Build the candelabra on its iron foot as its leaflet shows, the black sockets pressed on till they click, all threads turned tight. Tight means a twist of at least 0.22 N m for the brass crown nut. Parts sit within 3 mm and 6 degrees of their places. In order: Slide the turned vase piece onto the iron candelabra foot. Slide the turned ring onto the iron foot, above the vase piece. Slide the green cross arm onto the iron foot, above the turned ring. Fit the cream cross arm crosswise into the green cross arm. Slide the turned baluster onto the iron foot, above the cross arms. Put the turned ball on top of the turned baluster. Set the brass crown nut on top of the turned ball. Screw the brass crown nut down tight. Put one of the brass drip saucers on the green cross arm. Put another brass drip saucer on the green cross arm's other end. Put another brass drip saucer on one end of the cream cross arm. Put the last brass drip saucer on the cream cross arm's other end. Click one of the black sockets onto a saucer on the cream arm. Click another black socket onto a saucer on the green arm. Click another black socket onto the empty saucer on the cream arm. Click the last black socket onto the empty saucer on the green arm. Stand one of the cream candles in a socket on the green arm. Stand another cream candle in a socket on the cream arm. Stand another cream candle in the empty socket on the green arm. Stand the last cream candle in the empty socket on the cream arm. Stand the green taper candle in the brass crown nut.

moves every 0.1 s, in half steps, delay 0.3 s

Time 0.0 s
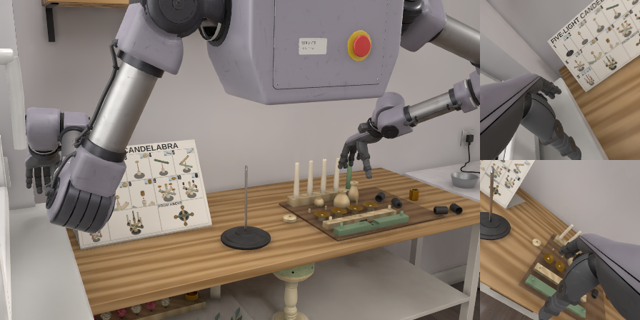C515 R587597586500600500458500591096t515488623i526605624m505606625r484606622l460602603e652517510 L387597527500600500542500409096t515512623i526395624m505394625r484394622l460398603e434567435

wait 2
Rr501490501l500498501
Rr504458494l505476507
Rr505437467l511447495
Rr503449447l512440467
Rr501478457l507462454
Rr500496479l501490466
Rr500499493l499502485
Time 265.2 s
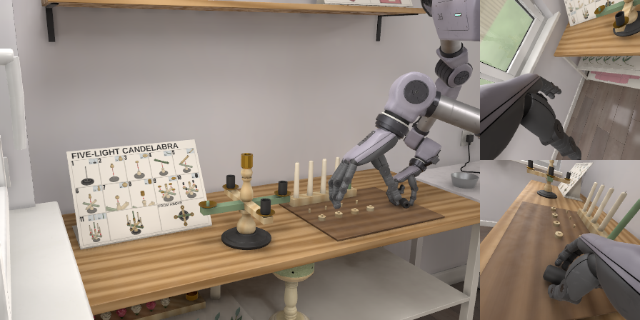C515 R653648657499594466400499501033t515523624i523570626m505573625r489540566l473538559e681528650 L563579472513597482598484488096t515512623i526395624m505394625r484394622l460398603e658548475

Rt502514495i499491497m500496498r500500499l500500499
Rt504531487i499484494m500490494r500500497l500500497
Rt505541480i498480492m500485492
Rt505538482i498479492r500500497
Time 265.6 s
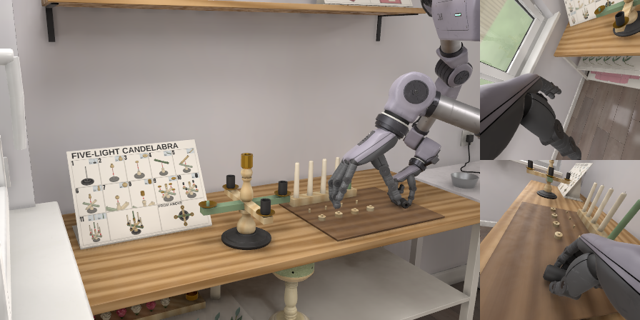C515 R653648657499594466400500501024t515526625i522565626m505566625r489540565l473538559e682528650 L563579472513597482598484488096t515512623i526395624m505394625r484394622l460398603e658548475

Rt506538482i498477491m500482493r500500497l500500498
Rl500500498
Rr500500497l500500498
R500498502l500501498
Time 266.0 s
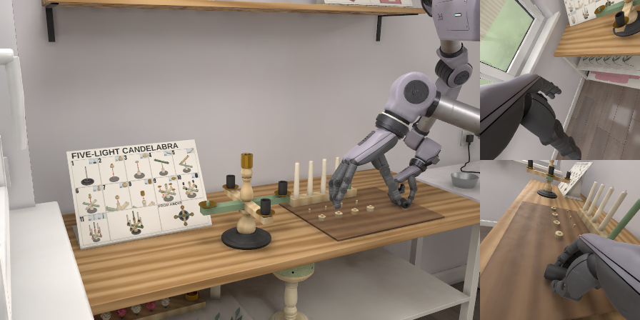C515 R654648657499594466400500502021t514530624i522566625m505567624r489540561l473538556e681529650 L563579472513597482598484488096t515512623i526395624m505394625r484394622l460398603e658548475

R502480502r500501497l500501498
R500460502t506535484i498479492m500484493l500501498
R502452502t506528489i499483494m500488495r500501498l500501498
R500458500t506527490m500489496r500501499
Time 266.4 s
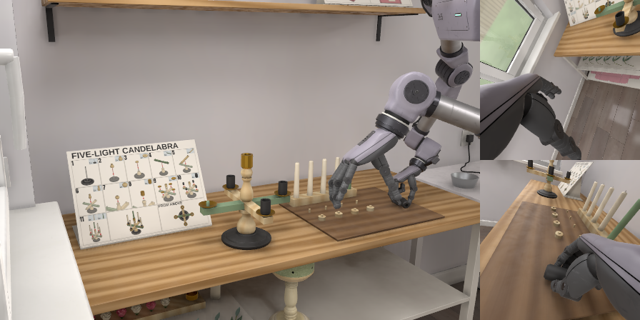C515 R653647657500594466400500502021t513529624i522565625m505566625r488541558l473539553e683527651 L563579472513597482598484488096t515512623i526395624m505394625r484394622l460398603e658548475

R500476498r500501499l500501499
Rr500501499
hold
hold
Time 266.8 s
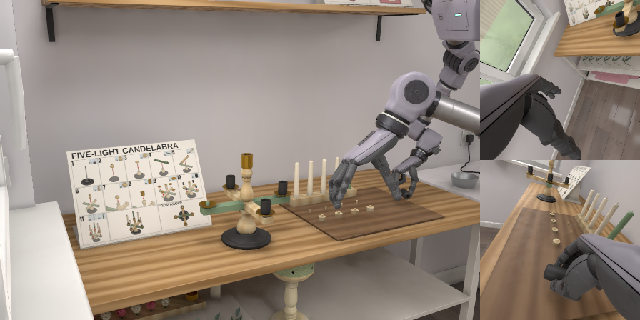C515 R654638657500594466400501502022t515529624i522565625m505566625r488542556l472540551e690518655 L563579472513597482598484488096t515512623i526395624m505394625r484394622l460398603e658548475

B501501500
B504506500
B510516500
B517528500
B523539500
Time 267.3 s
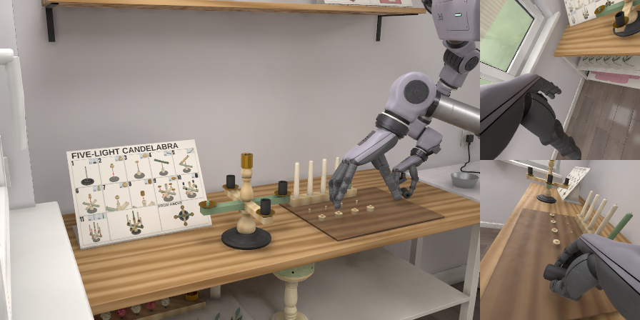C515 R654638657500594466400500502022t515529624i522565625m505566625r488543556l472540551e689518655 L563579472513597482598484488096t515512623i526395624m505394625r484394622l460398603e657548475

Rt503528489 B527546500
B530552500
B532554500
B532554499
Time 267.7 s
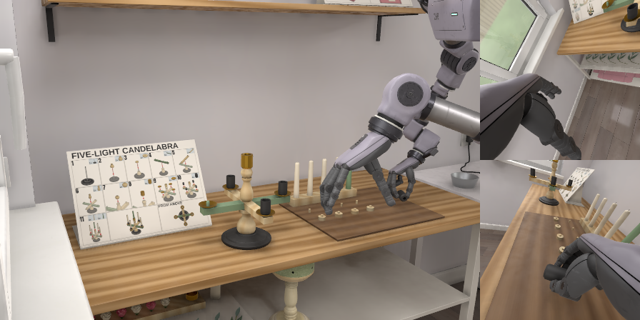C515 R645638645500594466400500502022t515529624i522565625m505566625r488543556l472540551e679518640 L554579460513597482598484488096t515512623i526395624m505394625r484394622l460398603e647548460

B530551499
B528547500
B523538500
B517527500
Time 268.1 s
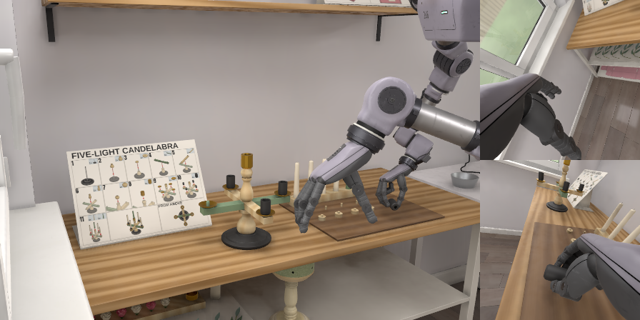C515 R629638623500594466400500502022t514529624i522565625m505566625r488543556l472540551e664518618 L539579438513597482598484487096t515512623i526395624m505394625r484394622l460398603e632548438

B510516500
hold
hold
hold
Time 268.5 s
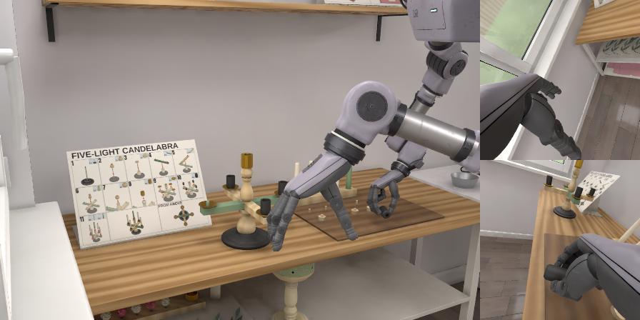C515 R619639609500594466400500502022t514529624i522565625m505566625r488543556l472540551e655518606 L528579424513597482598484487096t515512623i526395624m505394625r484394622l460398603e622548426

hold
hold
hold
R466504504502490500500
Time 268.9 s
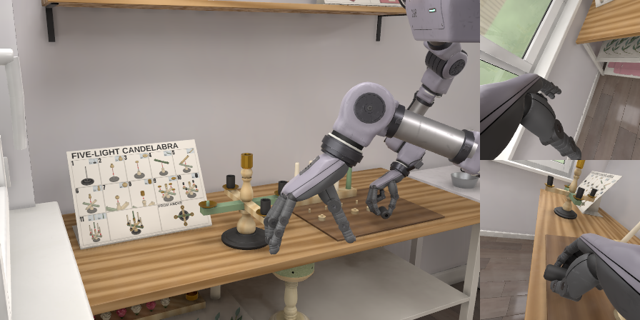C515 R619638608500594466400500502022t514529624i522565625m505566625r488543556l472540551e655518606 L528579424513597482598484487096t515512623i526395624m505394625r484394622l460398603e623548426

R426508509504478497500t505528489
R389508515508472497500t506530488i499482494
R375506519513470496500t506534486i498480493m500487495
R366502523520472497500t506537483i498478492m500485494
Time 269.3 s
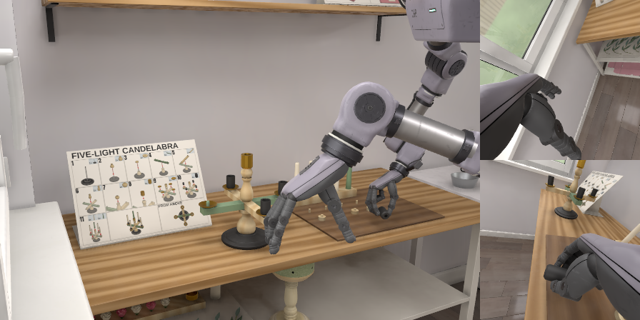C515 R614639609502594466400500497022t514529624i522565625m505566625r488543556l472540551e652520607 L528579423513597482598484487096t515512623i526395624m505394625r484394622l460398603e623548426

R364496525524476498500t506539481i498477491m500484493
R371488528528482499500
R373482528531488501500
R373474526535494504500
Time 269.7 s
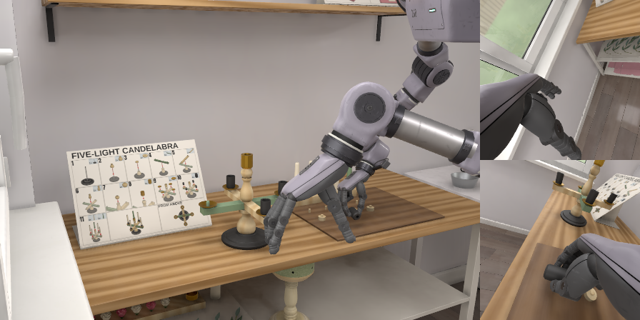C515 R588640613510597477403504477021t515529624i522565625m505566625r488543556l472540551e642527606 L528579423513597482598484487096t515512623i526395624m505394625r484394622l460398603e623548426

R374468524538500506500
R374458520538504510500
R379452515539506512500
R384444508539510514500
